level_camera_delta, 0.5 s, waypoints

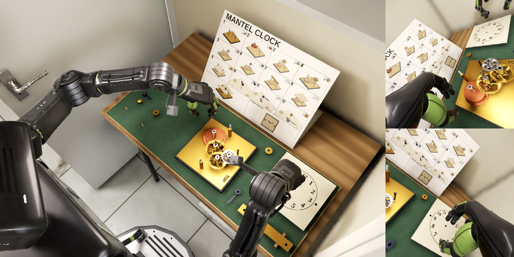R 168 874 313, 0 100 -1, 68 0 73, 42, tips 15 18 124, 24 75 125, 6 75 125, -10 40 66, -21 39 60. L -36 886 561, 1 100 0, -99 1 -12, 26, tips 15 -27 124, 24 -68 125, 6 -68 125, -10 -40 66, -22 -39 59. Base. Camera 1007, -7 87 49, 100 8 0

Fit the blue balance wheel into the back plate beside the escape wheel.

R499500500500500500501t500500500i500500500m500500500r500500499l500499499 L410524658500429500499t500500500m500500500r500500499l501500500 B500500500
